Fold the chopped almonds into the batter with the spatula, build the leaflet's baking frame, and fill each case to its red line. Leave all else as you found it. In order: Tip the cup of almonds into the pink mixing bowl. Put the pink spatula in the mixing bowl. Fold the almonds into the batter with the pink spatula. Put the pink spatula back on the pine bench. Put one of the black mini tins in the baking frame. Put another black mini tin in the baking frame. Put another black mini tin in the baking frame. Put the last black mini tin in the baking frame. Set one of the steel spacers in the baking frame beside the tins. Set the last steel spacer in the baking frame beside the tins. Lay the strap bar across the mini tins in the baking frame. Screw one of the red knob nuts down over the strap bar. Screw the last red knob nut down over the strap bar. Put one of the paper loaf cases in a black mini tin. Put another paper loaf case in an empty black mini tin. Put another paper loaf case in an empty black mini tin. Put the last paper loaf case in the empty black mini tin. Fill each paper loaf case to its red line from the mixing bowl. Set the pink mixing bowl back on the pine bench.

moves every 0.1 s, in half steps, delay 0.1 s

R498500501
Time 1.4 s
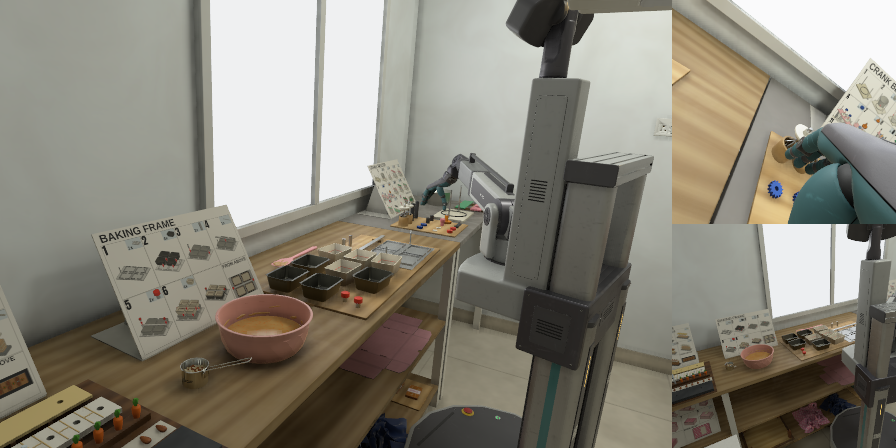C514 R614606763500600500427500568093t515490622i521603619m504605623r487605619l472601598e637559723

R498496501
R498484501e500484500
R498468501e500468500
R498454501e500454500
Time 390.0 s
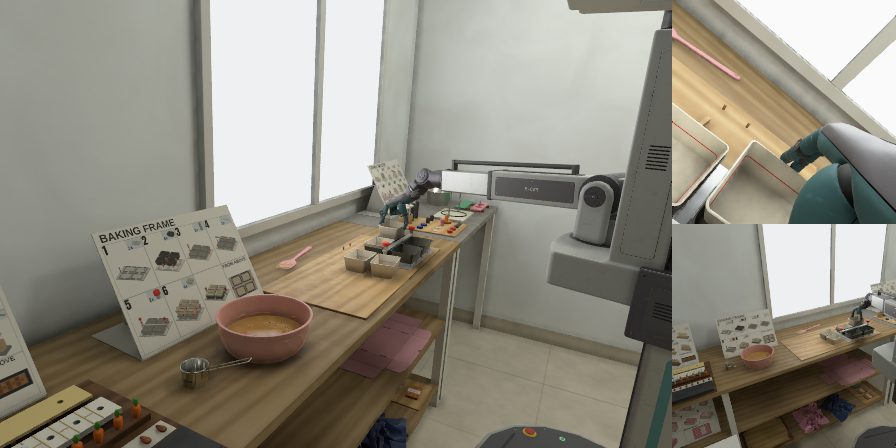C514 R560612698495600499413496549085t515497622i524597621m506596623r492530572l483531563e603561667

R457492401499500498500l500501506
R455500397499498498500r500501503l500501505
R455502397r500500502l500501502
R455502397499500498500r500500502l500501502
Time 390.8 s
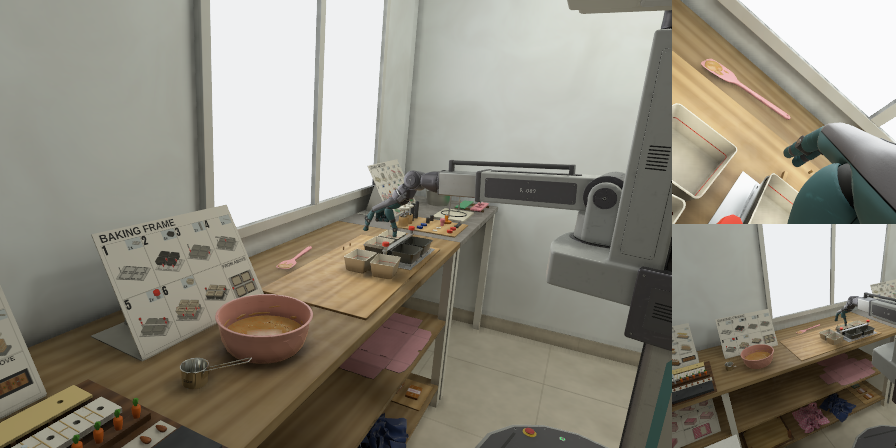C514 R541611654498600500412498548093t515489622i524604619m507605623r492531578l482532570e588560627

R458506403499498498500
R468526425
R479544448
R489542476500500500500
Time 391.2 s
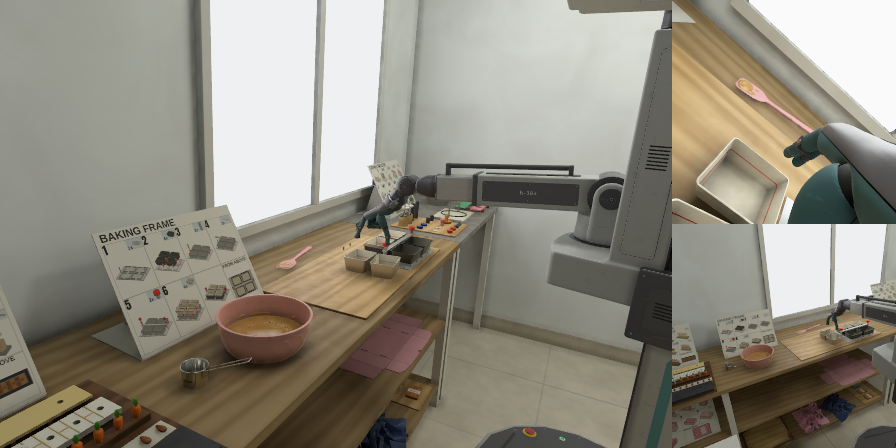C514 R534615635499600501412499548093t515489622i524604619m507605623r492531578l482532570e582564613

R497530493
R501514502
hold
hold
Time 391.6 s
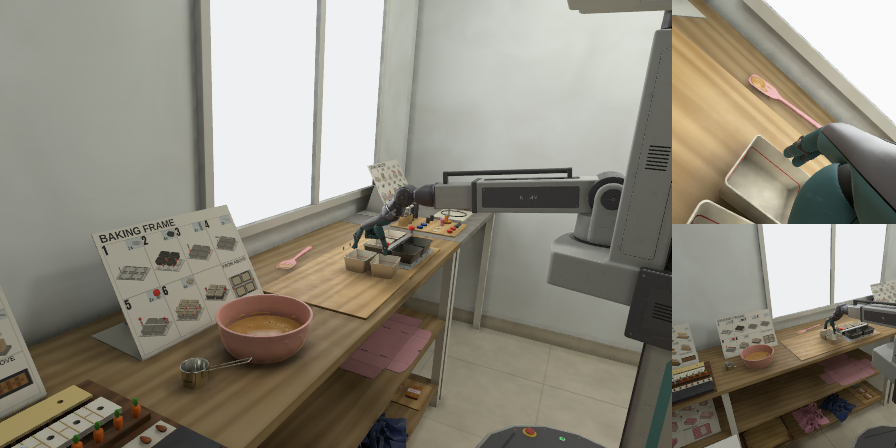C514 R533620633499600501412499548093t515489622i524604619m507605623r492531578l482532570e581567612

hold
hold
hold
R502500504
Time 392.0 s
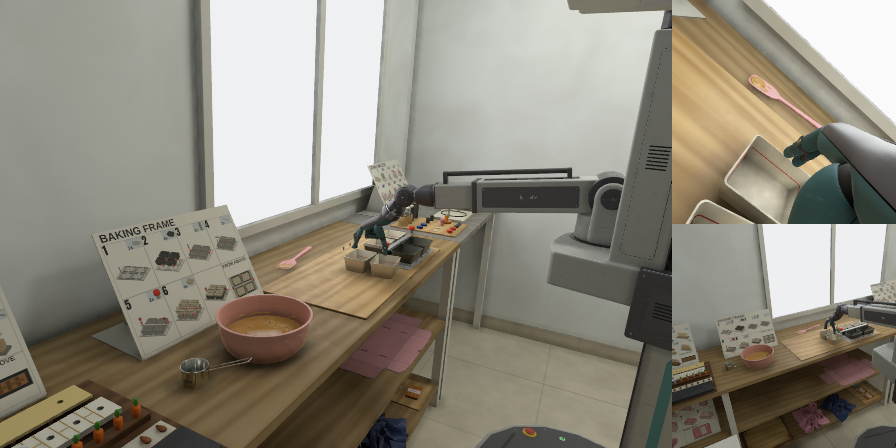C514 R533620633499600501412499548093t515489622i524604619m507605623r492531578l482532570e581567612

hold
hold
hold
R500516504
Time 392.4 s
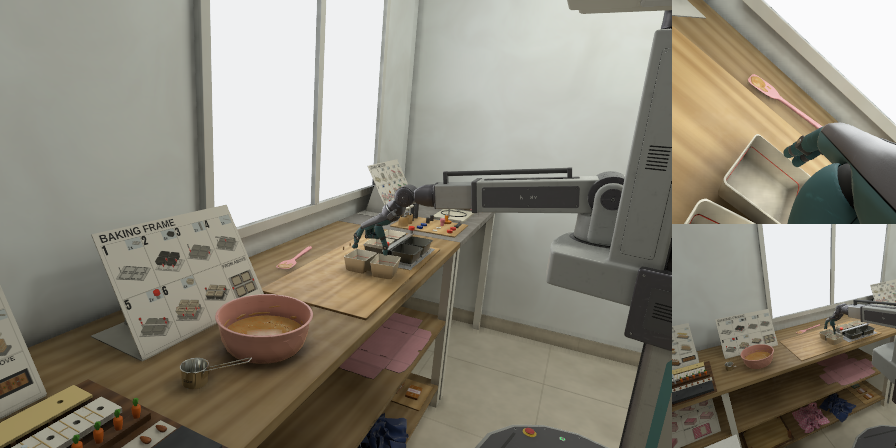C514 R533620633499600501412499548093t515489622i524604619m507605623r492531578l482532570e582567612

R500530504
R501540502
R501540502497500499500
R496528506
